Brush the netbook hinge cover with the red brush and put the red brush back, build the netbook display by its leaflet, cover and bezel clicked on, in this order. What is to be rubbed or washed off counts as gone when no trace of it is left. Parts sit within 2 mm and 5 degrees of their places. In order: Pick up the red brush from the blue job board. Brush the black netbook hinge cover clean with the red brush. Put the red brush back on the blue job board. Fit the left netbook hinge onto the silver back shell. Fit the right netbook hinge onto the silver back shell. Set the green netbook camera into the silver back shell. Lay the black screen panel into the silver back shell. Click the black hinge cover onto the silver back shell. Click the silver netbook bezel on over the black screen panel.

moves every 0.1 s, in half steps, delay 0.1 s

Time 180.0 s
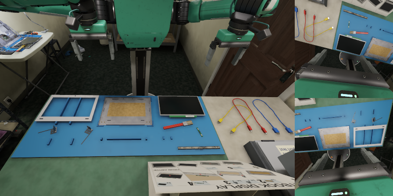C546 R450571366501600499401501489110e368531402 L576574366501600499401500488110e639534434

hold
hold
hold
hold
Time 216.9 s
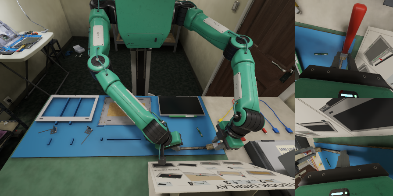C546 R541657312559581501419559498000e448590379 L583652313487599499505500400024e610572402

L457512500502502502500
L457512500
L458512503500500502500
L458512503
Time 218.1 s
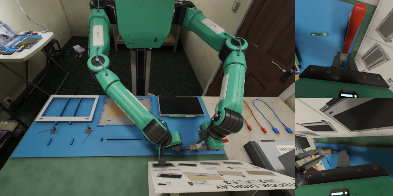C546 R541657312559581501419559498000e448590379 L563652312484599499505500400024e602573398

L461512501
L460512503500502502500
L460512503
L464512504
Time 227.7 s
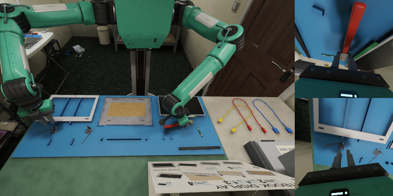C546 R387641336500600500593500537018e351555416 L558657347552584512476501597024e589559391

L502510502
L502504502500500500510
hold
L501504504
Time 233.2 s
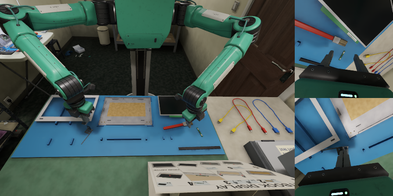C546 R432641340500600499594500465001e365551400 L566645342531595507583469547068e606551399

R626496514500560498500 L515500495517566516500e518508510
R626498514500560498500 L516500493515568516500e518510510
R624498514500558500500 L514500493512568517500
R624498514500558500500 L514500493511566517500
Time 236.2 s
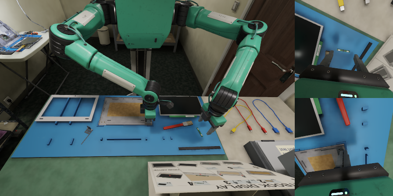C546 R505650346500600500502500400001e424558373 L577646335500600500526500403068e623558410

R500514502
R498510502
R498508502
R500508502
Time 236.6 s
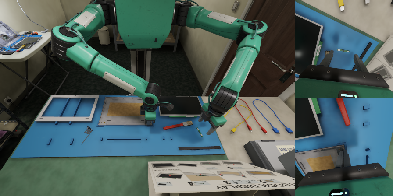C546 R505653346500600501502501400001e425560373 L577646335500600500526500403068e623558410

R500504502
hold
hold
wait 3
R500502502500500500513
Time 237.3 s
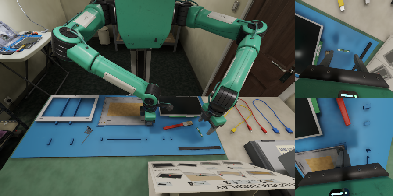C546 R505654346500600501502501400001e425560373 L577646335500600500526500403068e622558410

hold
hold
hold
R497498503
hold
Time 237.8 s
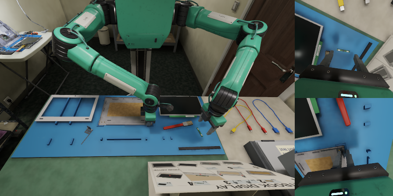C546 R506654346500600501502501400014e425561373 L577646335500600500526500403068e623558410

R498498502
hold
hold
R498484502
R496468501498498500500
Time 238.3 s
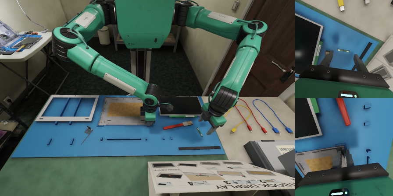C546 R505653346499600501502501400014e425560373 L577646335500600500526500403068e623558410

R484452500498494500500
R469448501500488500520
R451458497500480500500
R438476494500474500500
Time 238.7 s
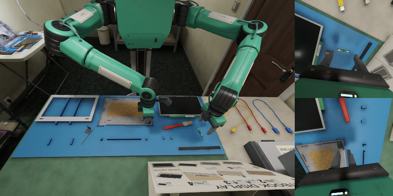C546 R500644345500600500511500401034e418554374 L577646335500600500526500403068e623558410

R420488492500468500500
R406494491500462500500
R390494489500454500500
R377494489500448500500e409494533
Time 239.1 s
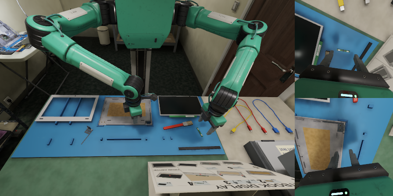C546 R481642343500600499538500408034e401553378 L577646335500600500526500403068e623558410

R372494487500446500500e405496540
R372494487500446500500e408498545
R371496489500444500500e416502546 L500498502
R374496488500446500500e423502548
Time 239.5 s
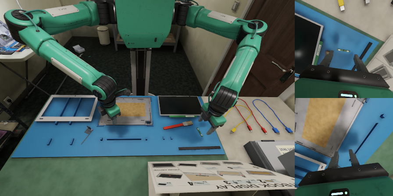C546 R453641340500600499571499430034e380551388 L577646335500600500526500403068e622557410

R381496489500450500500e434502547
R396494489500454500500
R424494493500466502500
R451496497500480502500
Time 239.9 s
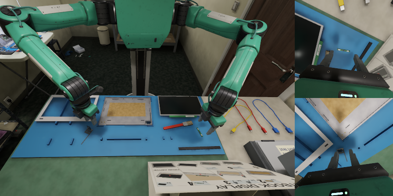C546 R431641338501600500590499456034e367552398 L576646335500600500526500403068e622557410

R480498499500490502500
hold
R502498502
R500498502
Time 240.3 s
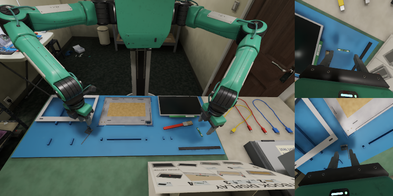C546 R429641337500600499592500460034e366552399 L577646335500600500526500403068e622558410

hold
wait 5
R503498503
hold
hold
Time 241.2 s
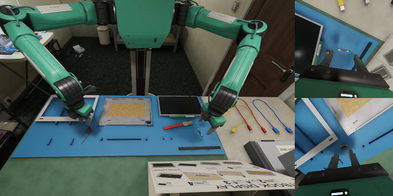C546 R429641337500600499592500460034e366552399 L576646335500600500526500403068e622557410

hold
R502510502
R502526502
R502546502500498500500
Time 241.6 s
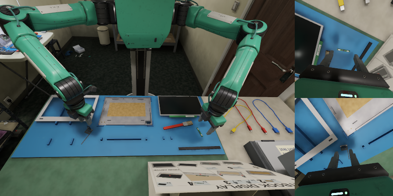C546 R429641337500600499592500460034e367552398 L576646335500600500526500403068e622557410

R502558502
R501552504
R502534502
R502514502
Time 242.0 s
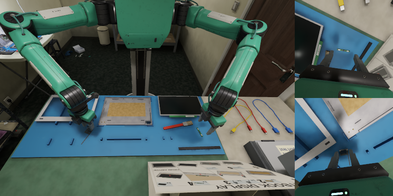C546 R429653337500600500592500461034e369558396 L576646335500600500526500403068e622557410

hold
hold
R500498502498500500466
hold
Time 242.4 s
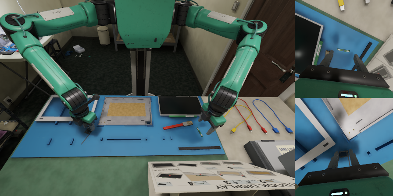C546 R429655337500600499592500461031e369558396 L576646335500600500526500403068e622557410

hold
hold
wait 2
R500482502
R500464502500498500500e500482500 Le495504495
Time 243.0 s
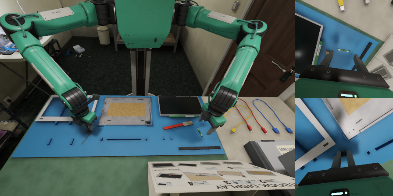C546 R429654337500600499592500461019e368558397 L577646335500600500526500403068e622558410

R503442503500488500500e497472503
R505432503500474500500e494470507
R507446506502456500500e500480502
R509470506502440500500
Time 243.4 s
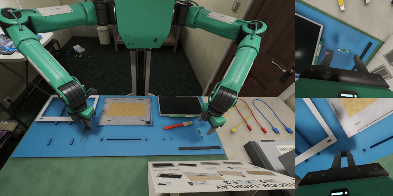C546 R430643338500600499596499474019e367552398 L576646335500600500526500403068e623558410

R511490507500432500500
R511498507500430500500
R510498509500430500500
R510498509500430500500
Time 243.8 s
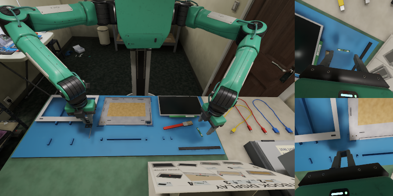C546 R432641339500600500597500523019e367553398 L576646335500600500526500403068e623558410

R511498507500430500500e508496494
R511498507500430500500
R511498507500430500500
R510500509500432500500
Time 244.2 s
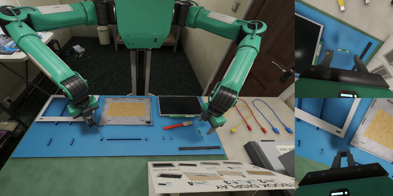C546 R434641340500600500573500568019e368552397 L577646335500600500526500403068e623558410

R511498507500432500500
R511496507500430500500
R511496507500430500500e508498494
R508498508500430500500e508496494
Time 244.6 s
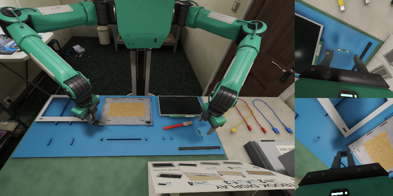C546 R436641341500600500530500595019e369553397 L576646335500600500526500403068e623558410

R509498506500430500500e508498494
R511498507500430500500e508500494
R511498507500430500500
R510498509500430500500
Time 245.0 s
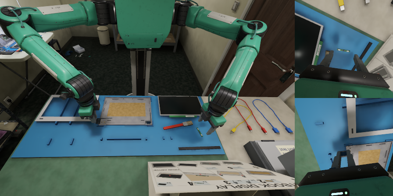C546 R438641342500600500479500598019e370552396 L576646335500600500526500403068e623558410

R510498509500430500500
R511498507500430500500
R511498507500432498500
R511498507500432498500e510498492
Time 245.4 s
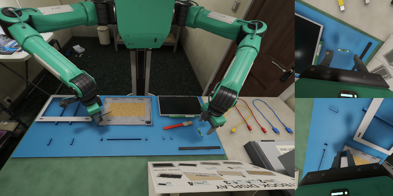C546 R440641343500600500434500575019e370553395 L576646335500600500526500403068e623558410

R510498509500430500500
R510498509500430500500
R508498508500432500500
R509502506500436500500
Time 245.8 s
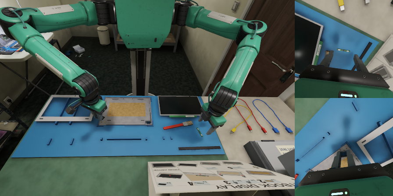C546 R443641344500600500406500533019e371553395 L577646335500600500526500403068e623558410

R507520506500448500500
R505538505500464500500
R503544503500482500500e515518487
R502536502e515512489
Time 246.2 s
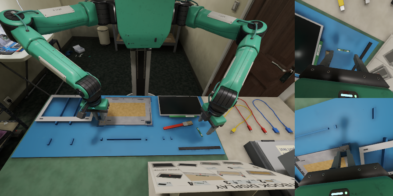C546 R444645345500600500400500501019e372555394 L577646335500600500526500403068e622558410

R500518502498498500500
R499504504
hold
R500498502
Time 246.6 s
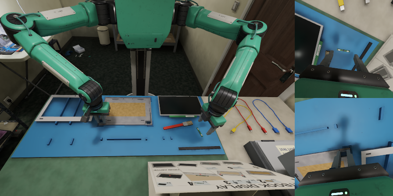C546 R444650345500600500400500498019e373557393 L577646335500600500526500403068e623558410

hold
hold
hold
hold
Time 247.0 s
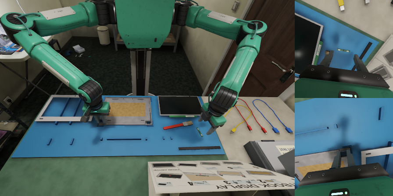C546 R444650345500600500400500498019e373557393 L577646335500600500526500403068e622558410

hold
R500504502
R498510502
R498512502502500502500
R500510502
R501508504500500500500
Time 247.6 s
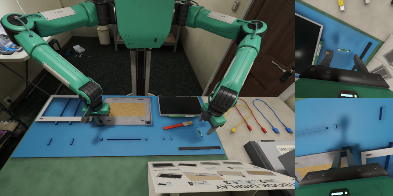C546 R444652344499600500400499498019e374558392 L576646335500600500526500403068e622558410

R499506504
R499504504
hold
hold
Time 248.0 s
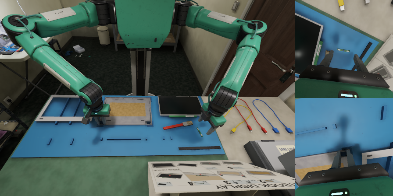C546 R444654345500600500400500498019e374558392 L576646335500600500526500403068e622558410

hold
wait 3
R500498502500500500511
hold
hold
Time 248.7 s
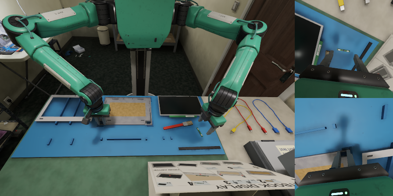C546 R444654345500600500400500498030e374558392 L577646335500600500526500403068e622558410

hold
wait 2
R502486502 L502510502
R502474502 L502526502
R500464500 L503546505
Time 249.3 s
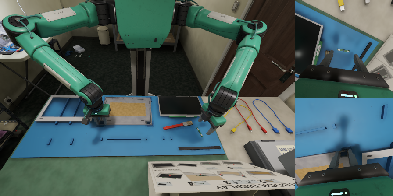C546 R444652345500600500400500498030e374557392 L577648335500600500526500403068e622559410

R500460502 L503554505
R502460502 L502546502
R502468502 L500528502
R500482502 L500510502
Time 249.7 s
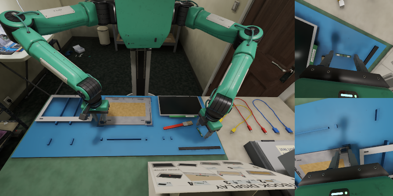C546 R444646345500600500400500498030e372555393 L577657335500600500525500403068e621564409

L502502502
hold
L502498502500500500460
L500498502500500500460
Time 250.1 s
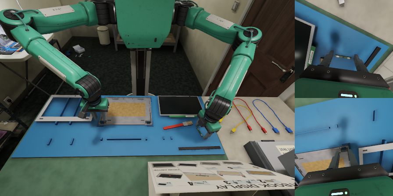C546 R444643345500600500400500498030e372554394 L577659335500600500525500403068e621565409

L500498502500500500460
L500498502500500500490
L500498502500500500490
L500498502500500500490
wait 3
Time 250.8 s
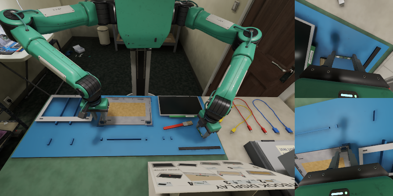C546 R444644345500600500400500498030e372554394 L577659335500600500525500403055e620565408

hold
hold
hold
L502498502
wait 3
R510494502498500498500 L501482504
R522490503499500496540 L499464504
R540486505499500494500 L488448509498506502500
R552482506498500489500 L474444517500514500500
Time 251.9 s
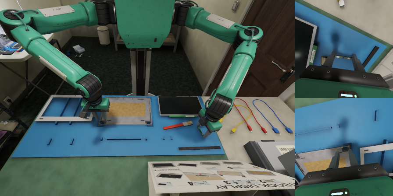C546 R446643345501600500400501498038e372554393 L577656335500600500525500403055e621563409

R546482504498502489500e520498486 L457454525500522500500e497474495
R528488502499502494500e517492489 L441470534500530500500e490480490
R512494501e510500492 L429486543500536500500e482488488
Re505502497 L417494549502542500500
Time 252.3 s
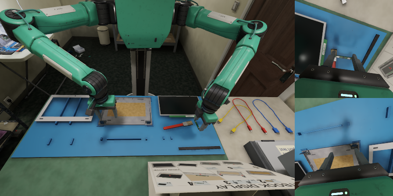C546 R455640345507600499400507499070e376553391 L567646341500600499507499400055e621557409

R500498502 L403498556502550500500
L391500563500556500500e462500471
Re502504498 L387494565500558500500e451494462
L384498566500558500500e445498463
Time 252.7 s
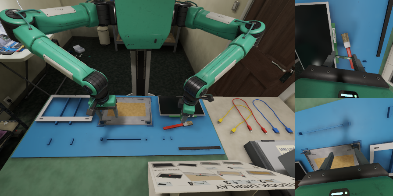C546 R455639345507600499400507499070e376552391 L545646353500600499470500405055e614556403

L384500566500560500500e435504461
L384496566500560502500e433502462
R502498502 L386498566502558502500e426504463
L387498565502558500500
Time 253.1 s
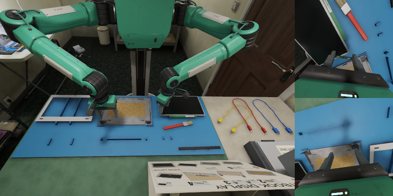C546 R455640345507600499400507499070e376553391 L521646366500600499432500427055e600556395

L386500566500560500500
L386498566500558502500
L389498565500558502500
L394498562500554500500
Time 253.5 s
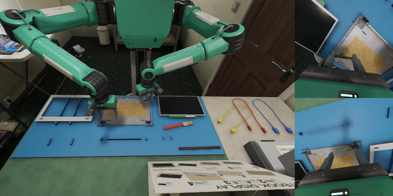C546 R455640345507600499400507499070e376553391 L496646380500600500408500462055e580557389

L412500552500546500500
L433504540500536502500
L455518527500524502500
L469534520500516500500
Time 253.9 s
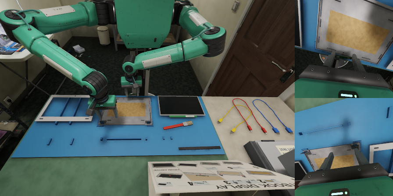C546 R455640345508600499400508499070e376553391 L478647390500600499400500493055e564560387

L483538512500508500500
L495534505500504502500
L502520502
hold
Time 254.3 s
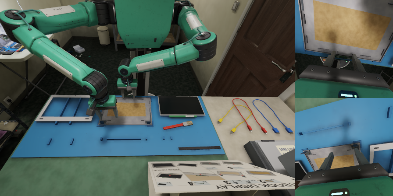C546 R455640345508600499400508499070e376553391 L475655392500600500400500499055e561565387

hold
hold
hold
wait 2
L496506501500498500500
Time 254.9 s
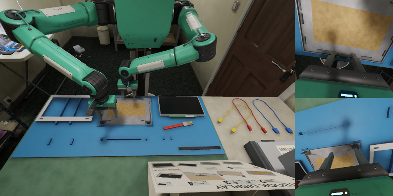C546 R455640345508600499400507499070e376553391 L475655391500600500400500499055e561565387

L491512502
L493514503e484508500
L498512502
L502506502
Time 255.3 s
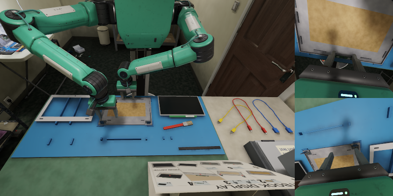C546 R455640345508600499400508499070e376553391 L473658391500600500400500498055e559566387

hold
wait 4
L502502502500500500510
L502502502500500500507
hold
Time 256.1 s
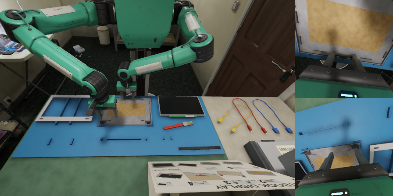C546 R455640345507600499400507499070e376553391 L474658391500600500400500498065e559566387

hold
hold
hold
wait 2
L502484502
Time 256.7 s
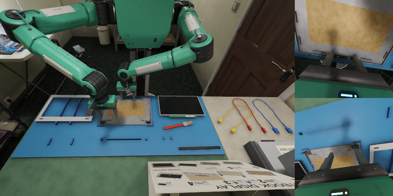C546 R455640345507600499400507499070e376553391 L473658391500600500400500498062e559566387

L504468501
L510450500
L522440501
L542446497
